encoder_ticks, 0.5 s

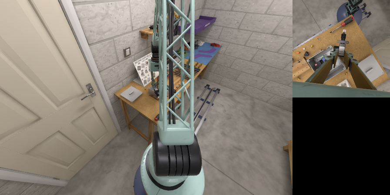R joints 49 39 114 -2 38 -8, 439 -491 1002, -13 12 -98, 64 77 1, 27. Torso joints 223. Base. Head -51 47. Camera 31 149 1652, 43 -53 -73, -77 -63 0
2611,2488,3341,2023,2480,1958,27,223,0,0,2048,1473,2583

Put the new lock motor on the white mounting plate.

2584,2531,3268,1946,2489,1729,0,223,0,0,2048,1473,2583
